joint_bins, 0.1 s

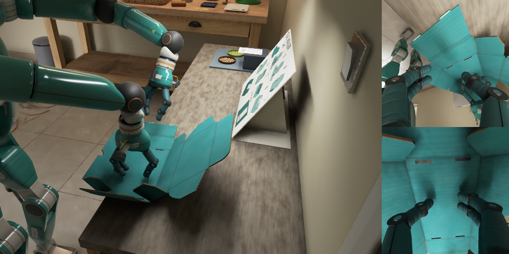R joints 100 20 -104 50 -66 67 42, 561 -21 827, -4 3 -100, -100 -5 4, 46, tips 0 -32 145, 12 31 147, -12 31 147. L joints 76 56 -69 68 -60 75 -14, 532 193 882, -15 -53 -83, 84 -51 17, 57, tips 0 40 145, 12 -34 146, -12 -34 146. Torso joints 474. Base. Camera 837 -563 1383, -18 80 -57, 97 24 2

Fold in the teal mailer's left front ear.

128 128 128 127 128 128 128 92 128 128 128 128 128 128 128 128 128 115 138 133 139 139 115 140 133 128 128 128 128 128 128 128 128 128 128 128 128 128
